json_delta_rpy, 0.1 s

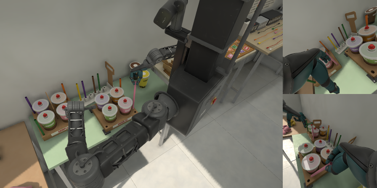R 394 -41 238, -21 33 -92, 91 41 -6, 4, tips 16 36 125, 24 54 125, 7 55 125, -10 43 56. L 450 364 222, 0 0 -100, -94 34 0, 89, tips 14 5 124, 24 -98 126, 6 -99 125, -10 -40 66. Base. Camera -206 662 1151, 41 -53 -74, -75 -66 6

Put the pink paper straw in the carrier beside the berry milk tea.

{"right": {"position": {"x": -0.6, "y": -0.1, "z": 0.4}, "grip": 0.00}}
